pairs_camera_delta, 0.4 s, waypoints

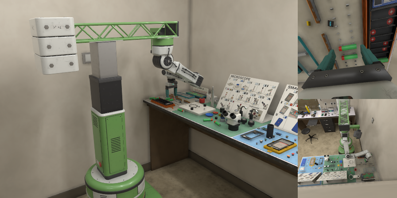R 202 -33 2320, 3 96 27, -84 17 -51, 78. Base. Camera 671, -3 -96 -28

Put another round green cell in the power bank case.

position x=-1 y=+9 z=+3 rotation rx=+0.0 ry=-0.1 rz=+0.0 grip=+1 | base forward=+0 left=+0 turn_left=+0.0
